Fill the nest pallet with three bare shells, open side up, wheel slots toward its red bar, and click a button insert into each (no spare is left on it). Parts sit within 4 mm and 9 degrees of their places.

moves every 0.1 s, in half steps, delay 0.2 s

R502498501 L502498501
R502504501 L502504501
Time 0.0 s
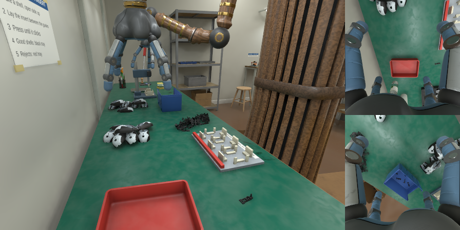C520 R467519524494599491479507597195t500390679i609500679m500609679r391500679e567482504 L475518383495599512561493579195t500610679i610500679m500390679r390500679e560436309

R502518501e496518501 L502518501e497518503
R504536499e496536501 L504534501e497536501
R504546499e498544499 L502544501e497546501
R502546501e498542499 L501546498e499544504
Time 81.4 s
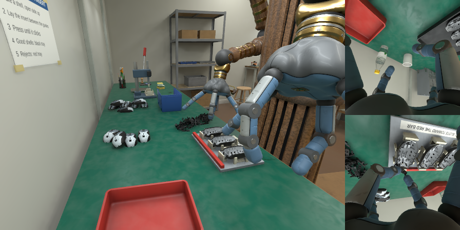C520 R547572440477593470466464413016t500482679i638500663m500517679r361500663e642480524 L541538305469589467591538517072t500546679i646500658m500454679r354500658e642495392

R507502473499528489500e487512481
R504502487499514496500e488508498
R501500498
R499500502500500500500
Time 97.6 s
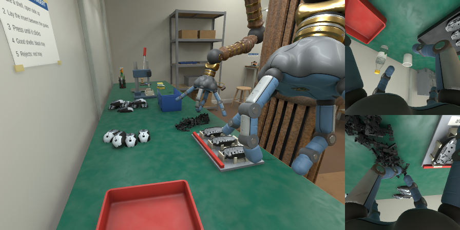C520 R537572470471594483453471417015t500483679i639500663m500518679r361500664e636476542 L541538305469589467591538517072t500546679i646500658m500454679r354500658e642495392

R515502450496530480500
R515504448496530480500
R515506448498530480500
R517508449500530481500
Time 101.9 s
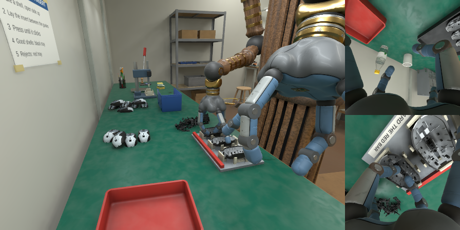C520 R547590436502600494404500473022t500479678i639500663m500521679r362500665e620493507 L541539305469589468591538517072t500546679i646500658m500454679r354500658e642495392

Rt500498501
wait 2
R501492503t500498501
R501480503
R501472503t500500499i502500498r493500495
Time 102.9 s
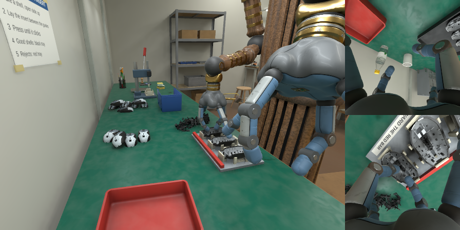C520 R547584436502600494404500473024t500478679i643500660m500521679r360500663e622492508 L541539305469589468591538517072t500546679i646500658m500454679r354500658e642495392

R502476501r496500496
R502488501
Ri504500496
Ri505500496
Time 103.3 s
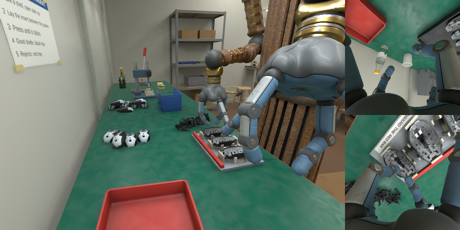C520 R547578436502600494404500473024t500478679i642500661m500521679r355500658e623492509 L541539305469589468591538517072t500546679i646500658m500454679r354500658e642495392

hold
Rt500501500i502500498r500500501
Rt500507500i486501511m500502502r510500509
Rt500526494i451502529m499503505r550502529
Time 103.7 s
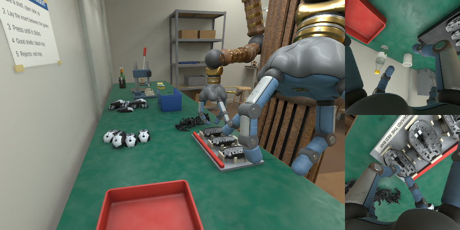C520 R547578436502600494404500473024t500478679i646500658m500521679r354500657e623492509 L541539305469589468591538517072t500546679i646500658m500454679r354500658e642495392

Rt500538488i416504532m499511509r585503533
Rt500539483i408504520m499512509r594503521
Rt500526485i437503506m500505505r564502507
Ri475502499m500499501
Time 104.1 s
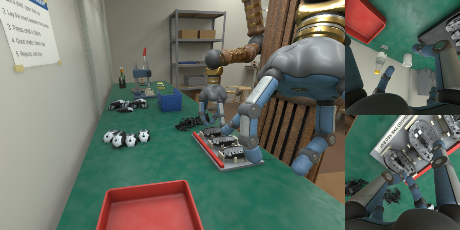C520 R547578436502600494404500473001t500509672i585503690m499530687r414502689e623492509 L541539305469589468591538517072t500546679i646500658m500454679r354500658e642495392

Rt500502498i493501499r513500498
Rt500498501i489499495m500487494r513499495
Rt500496503i491497482m500491482r513498481
Rt500484511i496496459m501495460r507497460
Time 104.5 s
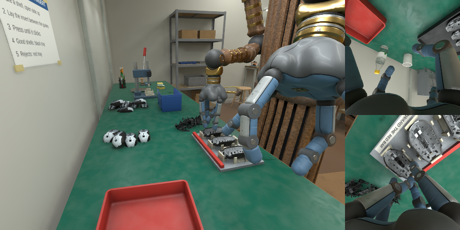C520 R547578436502600494404500473000t500525663i534505690m499534690r463503690e623492509 L541539305469589468591538517072t500546679i646500658m500454679r354500658e642495392

Rt500477515i510496450m501506450r494498450
Rt500477516i514497463m501502456r488499463
Rt500486509m500502475
Rt500495503i505500494m500504494r495499494
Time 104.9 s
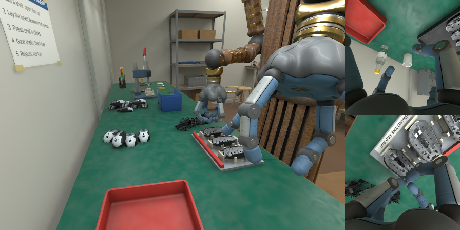C520 R547578436502600494404500473002t500509674i526501643m500530647r473501643e623492509 L541539305469589468591538517072t500546679i646500658m500454679r354500658e642495392

Rm500501498
R501502503r499500499
R504514501504502495500m500500499
R504528499509502491500
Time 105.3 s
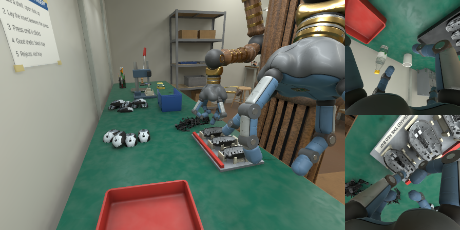C520 R547578436502600494404500473014t500500679i534500632m500534633r466500632e623492509 L541539305469589468591538517072t500546679i646500658m500454679r354500658e642495392

R504536499512502489500
R504538499511504491500
R504530499506502494500
R504522501
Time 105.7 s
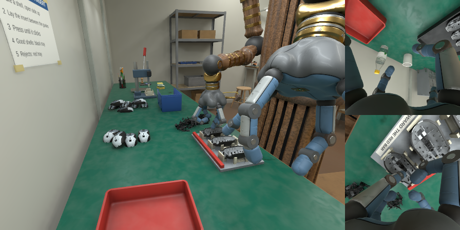C520 R548584436508600501404508475014t500500679i534500632m500534632r466500632e618494506 L541539305469589468591538517072t500546679i646500658m500454679r354500658e642495392

R503518503
R503516503
R503520503t500498501
R503526503t500496502
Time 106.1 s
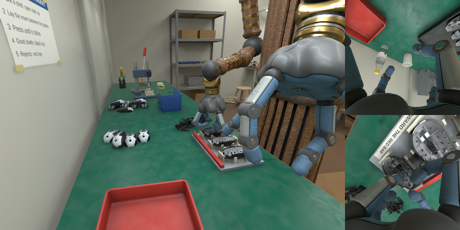C520 R549588436510599503404511476012t500502678i534500632m500534632r466500632e614494504 L541539305469589468591538517072t500546679i646500658m500454679r354500658e642495392

R501532503t500494503
R499534502t500492504
R497534501
hold
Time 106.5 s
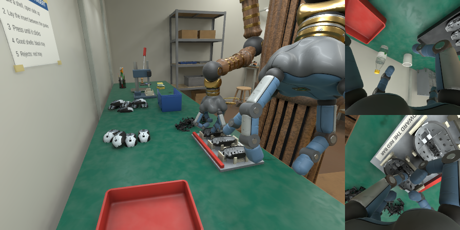C520 R550589436510599503404511476007t500507674i534500632m500534632r466500632e615494505 L541538305469589467591538517072t500546679i646500658m500454679r354500658e642495392

Rt500489507
R492528499t500487508
R490518499t500486509
R490504499t500486509
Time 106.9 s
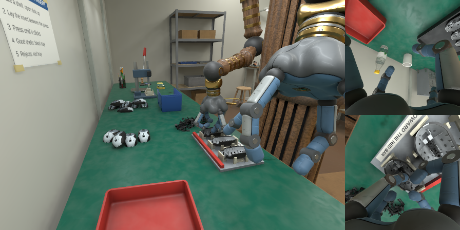C520 R551590436510599503404510476007t500508673i534500632m500534632r466500632e615494505 L542538305469589467591538517072t500546679i646500658m500454679r354500658e642495392

R492492499t500486508
R496480499t500485507
R504468487t500494503
R509462472500502500500t500505497
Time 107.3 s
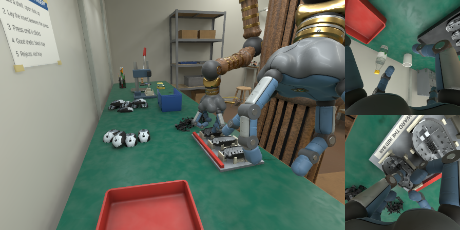C520 R549588436510599503404510476020t500494682i534500632m500534632r466500632e615495505 L541539305469589468591538517072t500546679i646500658m500454679r354500658e642495392

R515476450t500509496
R516492432t500507496
R517500430
R516500438498502499500
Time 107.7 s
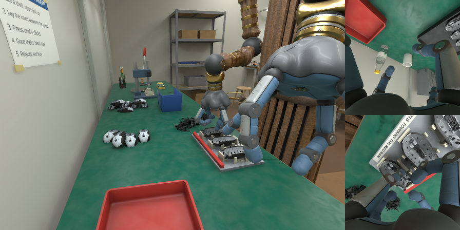C520 R551582427510599503403510477017t500498680i534500632m500534632r466500632e612495503 L541538305469589467591538517072t500546679i646500658m500454679r354500658e642495392

R513500454498502499500
R508498469
R505498485
hold
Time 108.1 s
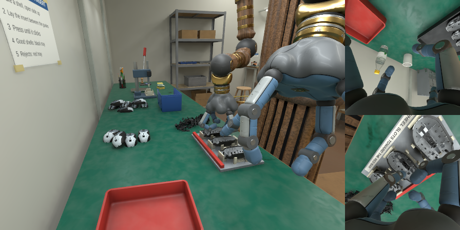C520 R553582414510599503403510478015t500499679i534500632m500534632r466500632e603497499 L541539305469589468591538517072t500546679i646500658m500454679r354500658e642495392

hold
hold
R504516501
R504532501498502499500
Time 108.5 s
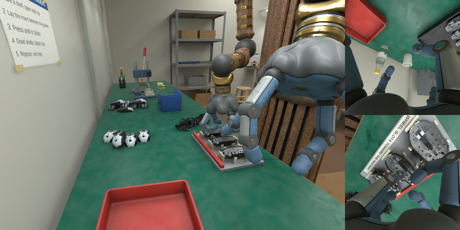C520 R554582413510599503403511478015t500499679i534500632m500534632r466500632e601497499 L541539305469589468591538517072t500546679i646500658m500454679r354500658e642495392

R503530503
R501522503
R503518503
R504516501
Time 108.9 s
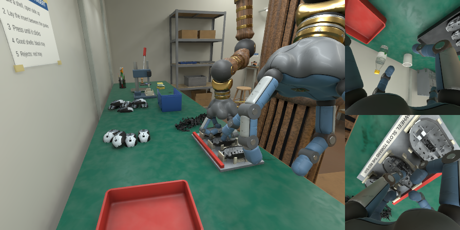C520 R554587413511599502403511478015t500499679i534500632m500534632r466500632e601498498 L541539305469589468591538517072t500546679i646500658m500454679r354500658e642495392

R503518503t500501500
R503522503
R501528503
R499532502t500495503
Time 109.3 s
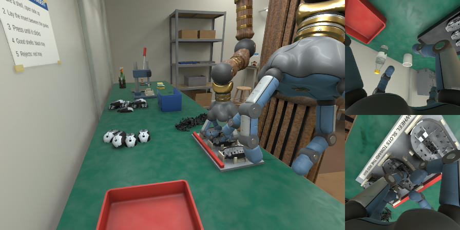C520 R555589413511599502403511478011t500504676i534500632m500534632r466500632e600497498 L541538305469589468591538517072t500546679i646500658m500454679r354500658e642495392

Rt500492505
Rt500490506
Rt500489507
R493528502t500488507
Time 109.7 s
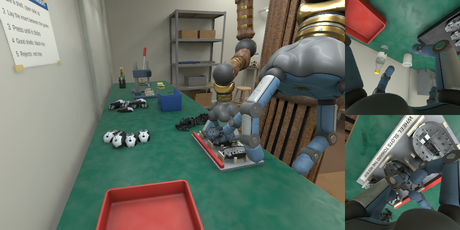C520 R556590413510599502403510478007t500508674i534500632m500534632r466500632e601497498 L542538305469589467591538517072t500546679i646500658m500454679r354500658e642495392

R491518501
R491504501t500484508
R493492502t500485507
R498478499t500489505
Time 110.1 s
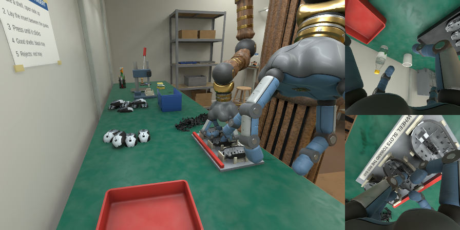C520 R555589413510599501403510478010t500504677i534500632m500534632r466500632e601498499 L541539305469589468591538517072t500546679i646500658m500454679r354500658e642495392

R504466487t500493503
R509462472500498500500t500505497
R517476449500496500500t500508496
R520492433500496500500t500508496
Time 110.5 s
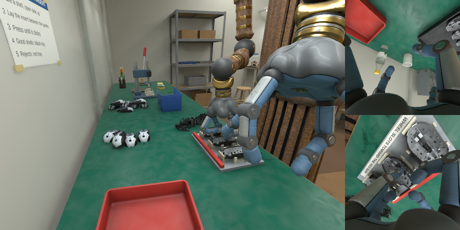C520 R555584411510599502403511478024t500491683i534500632m500534632r466500632e600498498 L541539305469589468591538517072t500546679i646500658m500454679r354500658e642495392

R518500432500496500500
R518500439498496499500
R515500454498496499500
R512500470
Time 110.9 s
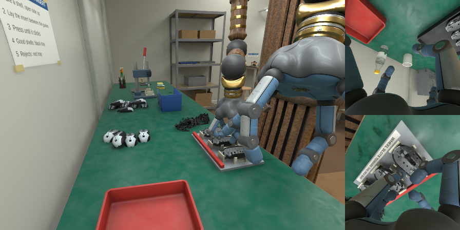C520 R558582396510599503404510475015t500500679i534500632m500534632r466500632e587499493 L541539305469589468591538517072t500546679i646500658m500454679r354500658e642495392

R507498485
hold
R501500503
hold
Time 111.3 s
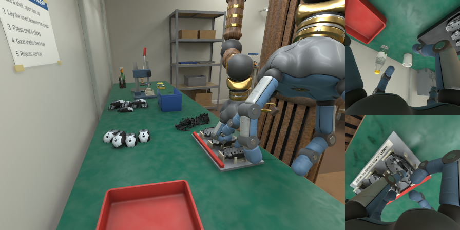C520 R560582390510599503404510474014t500500679i534500632m500534632r466500632e578498489 L541539305469589468591538517072t500546679i646500658m500454679r354500658e642495393

R499502502
R499516502
R497528503
R499528504500502500500
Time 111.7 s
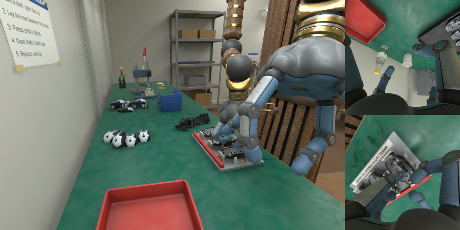C520 R560583390510599503404510474014t500500679i534500632m500534632r466500632e579498489 L541539305469589468591538517072t500546679i646500658m500454679r354500658e642495392

R501522503
R502518501498500499500
R503516503
R503522503
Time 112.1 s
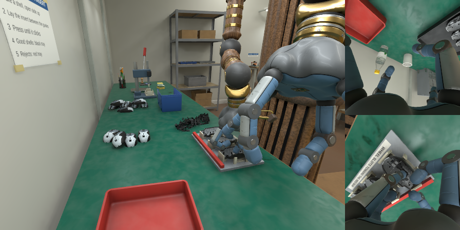C520 R560588390510599503404511475013t500501678i534500632m500534632r466500632e577498488 L541539305469589468591538517072t500546679i646500658m500454679r354500658e642495392

R501528503
R499532502t500495503
R499536502
R497536501
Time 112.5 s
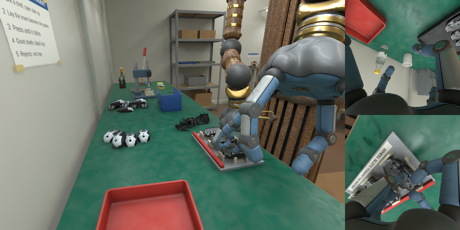C520 R561589391511599502404511474009t500506675i534500632m500534632r466500632e577498488 L541538305469589467591538517072t500546679i646500658m500454679r354500658e642495392

Rt500488507
Rt500486508
R492532499t500485509
R490522499t500484509
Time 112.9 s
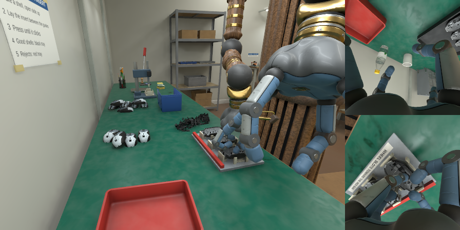C520 R562589391510599502404510474006t500508673i534500632m500534632r466500632e578498488 L542538305469589467591538517072t500546679i646500658m500454679r354500658e642495393

R490508499t500483509
R494496500t500484508
R497482501t500486507
R502460507t500494503
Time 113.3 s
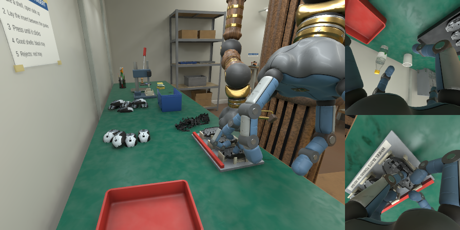C520 R560588390510599502404510474014t500500678i534500632m500534632r466500632e578498488 L541539305469589468591538517072t500546679i646500658m500454679r354500658e642495392

R503442516t500507497
R506444538495500503500t500510495
R506452559492500506500t500508496e595500551
R509456575491502508500e606494563
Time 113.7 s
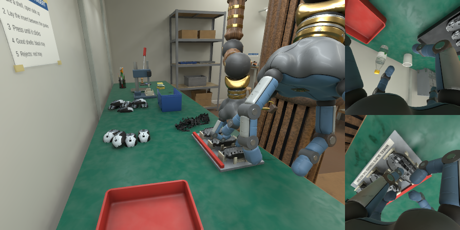C520 R560579392510599501404510474020t500494682i534500632m500534632r466500632e581498490 L541539304469589468591538517072t500546679i646500658m500454679r354500658e642495392

R508460585491502509500e608486568
R506460590490502511500
R507460593490502511500
R507460593491500509500
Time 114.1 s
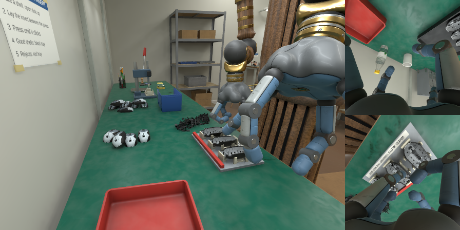C520 R561570408505600492403503475015t500500679i534500632m500534632r466500632e605497503 L541538305469589468591538517072t500546679i646500658m500454679r354500658e642495392

R507460593492500510500
R506464584492502510500
R506468571493502508500
R504476556494500506500
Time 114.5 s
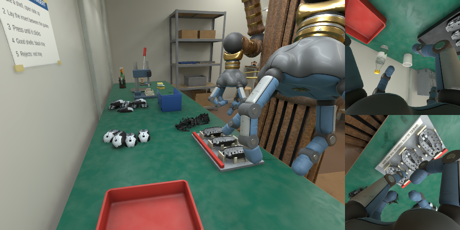C520 R563561428498599485403494475015t500500679i534500632m500534632r466500632e627489518 L541538305469589468591538517072t500546679i646500658m500454679r354500658e642495392

R503484541496500505500
R501490523
hold
hold
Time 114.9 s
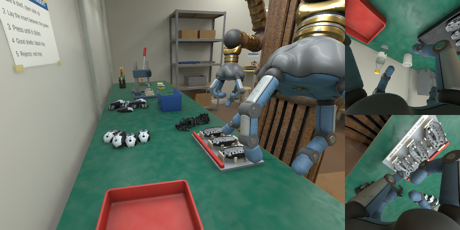C520 R564556438494598480403489476015t500500679i534500632m500534632r466500632e638481528 L541538305469589468591538517072t500546679i646500658m500454679r354500658e642495392

hold
hold
R501500503t500499501i501500501m500501501r500500501
Rt500481507i506500515m500506515r495500515
Rt500444513i527500539m500527539r473500539
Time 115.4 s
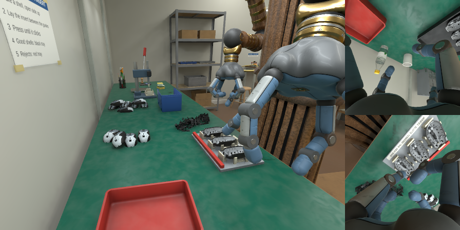C520 R563556439494598480403489476015t500500679i534500632m500534632r466500632e638481528 L541538305469589468591538517072t500546679i646500658m500454679r354500658e642495392

Rt500418506i558500544m500558544r442500544
Rt500422495i562500529m500562529r437500529
Rt500445487m500543508
Ri523500498m500523498r477500498
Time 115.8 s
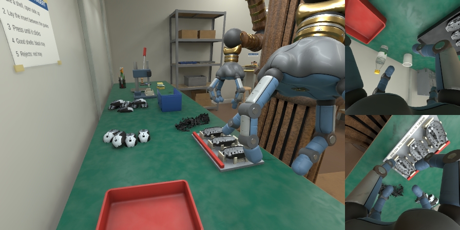C520 R563556439494598480403489476096t500446692i561500671m500562672r439500671e638481528 L541538305469589468591538517072t500546679i646500658m500454679r354500658e642495392

Ri510500498m500510498
Rr495500499
Rt500499500
hold
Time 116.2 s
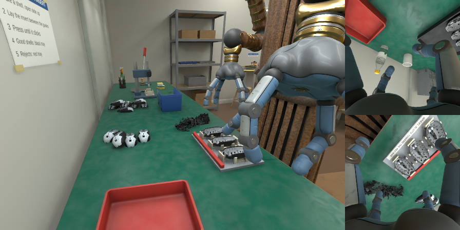C520 R563556439494598481403489476195t500391679i607500679m500608679r392500679e638481528 L541538305469589468591538517072t500546679i646500658m500454679r354500658e642495392

hold
hold
hold
hold
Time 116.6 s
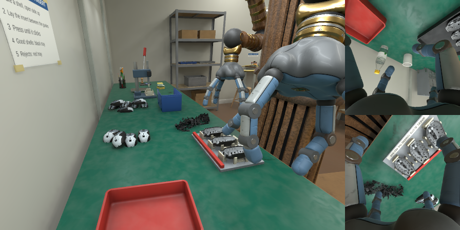C520 R563556439494598481403489476195t500390679i609500679m500610679r390500679e638481528 L541538305469589468591538517072t500546679i646500658m500454679r354500658e642495392

hold
hold
hold
hold
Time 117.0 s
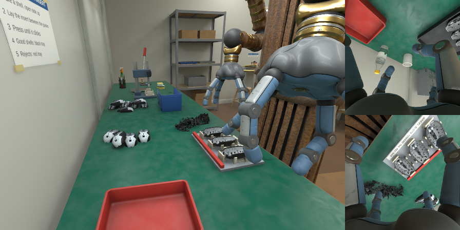C520 R563556439494598481403489476195t500390679i609500679m500610679r390500679e638481528 L541538305469589468591538517072t500546679i646500658m500454679r354500658e642495392

hold
hold
hold
hold
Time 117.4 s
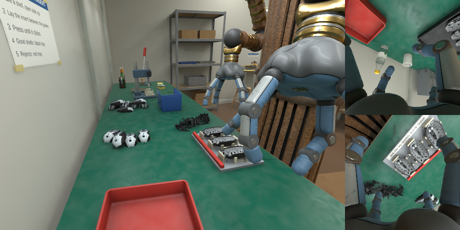C520 R563556439494598481403489476195t500390679i609500679m500610679r390500679e638481528 L541538305469589468591538517072t500546679i646500658m500454679r354500658e642495392

done
